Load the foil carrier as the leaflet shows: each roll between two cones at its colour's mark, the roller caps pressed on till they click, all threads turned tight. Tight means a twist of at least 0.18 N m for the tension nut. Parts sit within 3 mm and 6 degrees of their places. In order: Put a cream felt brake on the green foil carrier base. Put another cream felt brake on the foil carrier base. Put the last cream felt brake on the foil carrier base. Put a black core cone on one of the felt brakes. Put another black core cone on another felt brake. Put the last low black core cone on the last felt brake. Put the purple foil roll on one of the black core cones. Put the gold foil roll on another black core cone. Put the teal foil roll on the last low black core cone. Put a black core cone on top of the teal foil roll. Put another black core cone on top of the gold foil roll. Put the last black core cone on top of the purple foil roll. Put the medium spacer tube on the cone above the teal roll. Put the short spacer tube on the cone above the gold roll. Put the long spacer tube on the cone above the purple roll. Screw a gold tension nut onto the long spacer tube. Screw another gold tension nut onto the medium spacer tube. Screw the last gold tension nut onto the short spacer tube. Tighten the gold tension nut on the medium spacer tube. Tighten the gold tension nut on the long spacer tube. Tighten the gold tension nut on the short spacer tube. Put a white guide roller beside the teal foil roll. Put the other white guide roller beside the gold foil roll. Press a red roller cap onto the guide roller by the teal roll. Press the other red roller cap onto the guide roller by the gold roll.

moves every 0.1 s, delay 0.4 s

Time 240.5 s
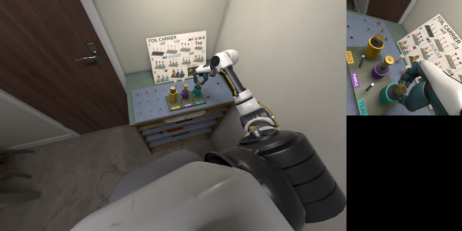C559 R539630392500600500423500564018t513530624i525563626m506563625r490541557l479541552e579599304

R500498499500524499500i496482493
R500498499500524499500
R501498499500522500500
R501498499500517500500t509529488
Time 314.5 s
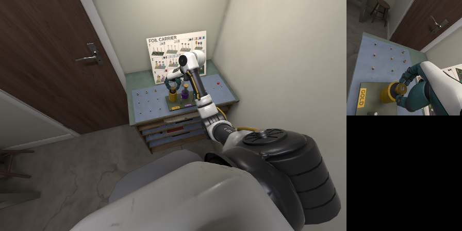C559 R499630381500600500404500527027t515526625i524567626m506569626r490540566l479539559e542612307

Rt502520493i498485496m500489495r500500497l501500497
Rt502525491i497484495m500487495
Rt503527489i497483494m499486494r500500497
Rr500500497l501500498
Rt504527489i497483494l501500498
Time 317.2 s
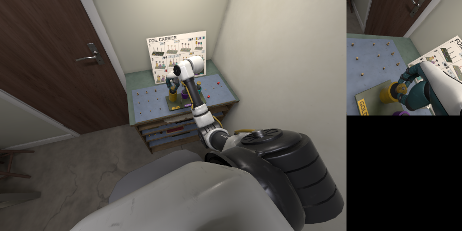C559 R499630381500600500423500564017t514531624i526563626m506564625r490543556l478541551e538617299

R500498499500504500500
R500498499500504499500
R500498499500504499500t509529488
R500498499501504500500
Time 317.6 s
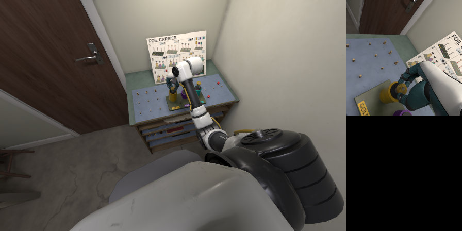C559 R499630381500600500428500569018t514531624i525563626m506564625r490543556l478541551e537618298

R501498499501504500500
R500498499500504500500
R500498499500504499500
R500498499500504499500
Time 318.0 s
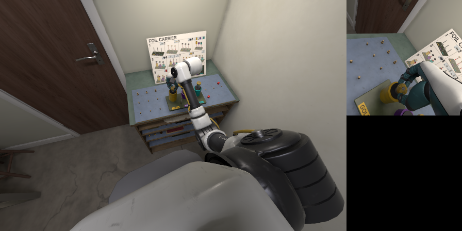C559 R499630381500600500431500573018t513531624i525563626m506564625r490543556l478541551e536618297

R500498499500504500500t509529488i496481493m499487495
R500498499500504500500
R500498498500504500500
R499498498500504500500
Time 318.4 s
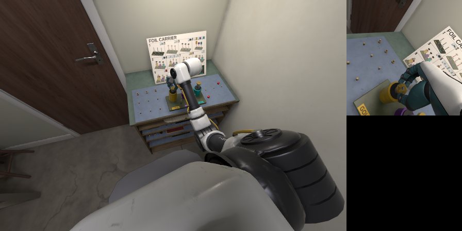C559 R499630381500600500435500576018t514531624i525563626m506563625r490543556l478541551e535619297

R499498499500505500500
R499498499500507500500
R499498498500509499500
R499498498500511499500t510530487i495480492
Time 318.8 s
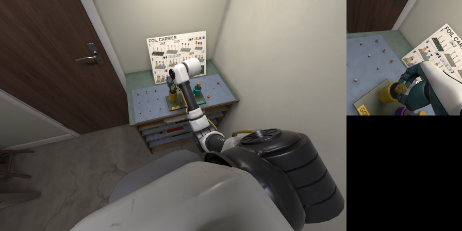C559 R499630381500600500439500579017t514531624i525564626m505563625r490543556l478541551e534619296

R499498499500511500500
R500498499500511500500
R500498499500510500500
R499498499500497500500
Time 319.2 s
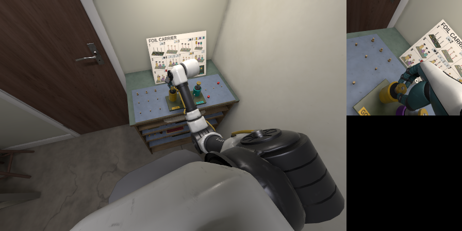C559 R499630381500600500446500584017t514531624i525563626m505563625r490543556l478541551e531619294

hold
R500498499
hold
hold
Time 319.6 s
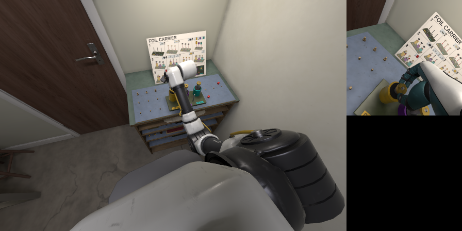C559 R499630381500600500459500591018t514530624i523564626m505563625r490543556l478541551e527620293

Rt506520493i499487496m501493497
Rt502505499i500497499m500498499
R499498498500500500500t500499500i500502500m500501500
R499498498500497500500t500497500i499504500m499503500
R499499498500482500500t501494500i499506500m500506500r500500501l500500501
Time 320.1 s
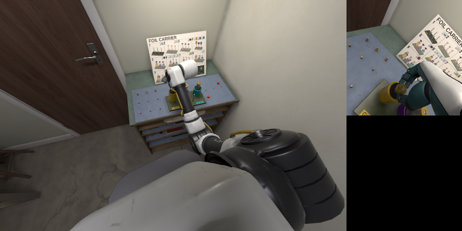C559 R499630381500600500453500588018t515530624i523564626m505562625r490543556l478541551e529620293

R500499499500465500500t501490500i500509500m500511500r500498503l500499503
R501498499500456500500t500493500i500506500m501509500r500497504l501497504
R501497499500453500500t500497500m501504500r500499505l501498505
R499497499500452500500i501500499r500499504
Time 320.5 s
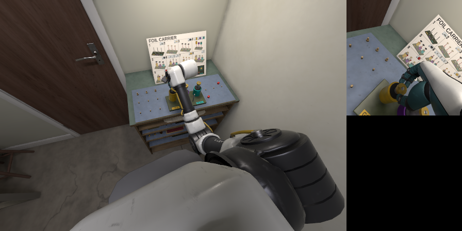C559 R499630381500600500452500588023t514528624i523566626m505564625r490543556l478541551e529620294

R499498499500452501500
R499498499500453501500r500500502l500500502
R499497499500456501500r500500502
R499496499500472501500r500500502
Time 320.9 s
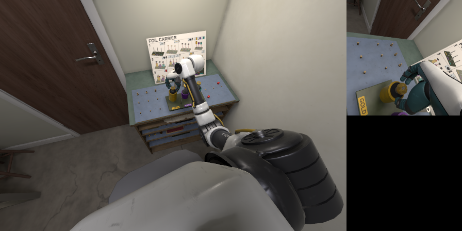C559 R499631381501600500413501549039t515520624i523574626m506574625r490540560l479539555e540615302

R500497499500489500500r500500502l501500502
R500498498500498500500
Rr500500501
hold
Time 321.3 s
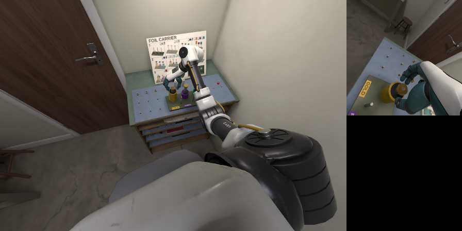C559 R498631381500600500401500485038t515520624i524574625m506574625r490540564l478539558e538605314

Rt500505500i500496500m500495500
R499499499
Rm500495500
R500499499t500504500i500496500m500495500
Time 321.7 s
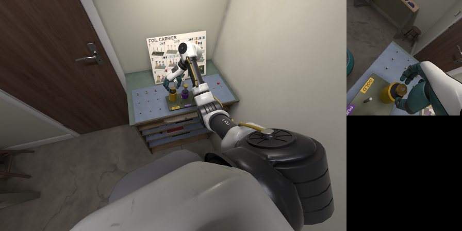C559 R498630381500600500403500475038t515520624i524574625m506574625r490540566l479539560e537603316

Rt500504500m500495500
R500498499t500504500i500496500m500495500
Rt500504500i500496500m500500499
Rt500499500m500500499
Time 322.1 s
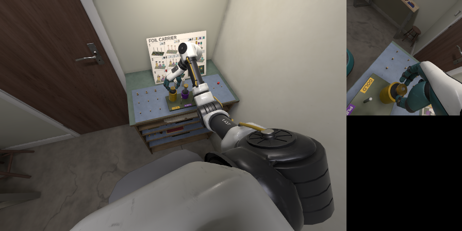C559 R498630381500600500403500475030t515525624i524570625m506569625r490540566l479539560e537603316

Ri500496501
Rt500506499i499499500m500497500
Rt501518495i498493498m500491498r500500498l500501498
Rt503529490i498488495m499486495r500500497l501500497
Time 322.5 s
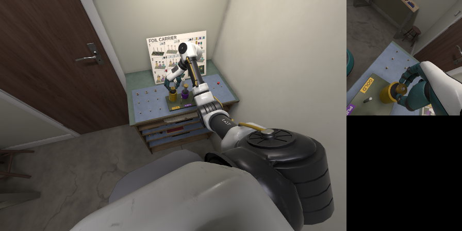C559 R499630381500600500403500475023t515528625i524565625m506566626r490540566l479539560e537603316

Rt503530488i498486494m499485493l501500497
Ri498485495m499484493r500500497l501500497
R499499499r500500497
Rl500500498
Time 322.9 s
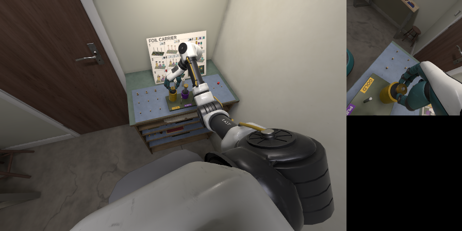C559 R499630381500600500403500475020t515530624i524564626m506565625r490540566l479539559e537603316

Rt502529488r500500497l500500498
hold
Rr500501497l500501498
hold
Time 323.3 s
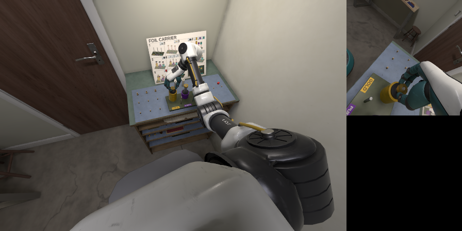C559 R499630381500600500403500475018t516531624i524563625m506565625r490540562l479539555e537603316

hold
Rr500501499l500501499
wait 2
R499498499500505500500r499501499l500501499
R499498499500509500500
R499499499500511500500
R499499500501511500500
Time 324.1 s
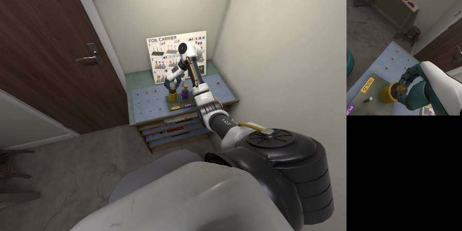C559 R499630381500600500403500475018t516531624i524563625m506565625r490541557l478541552e537603317

R499499500501511500500
R499498500500511500500
R499498500500509500500t505530488i498488496m500483493r500501499
R499499501500506500500
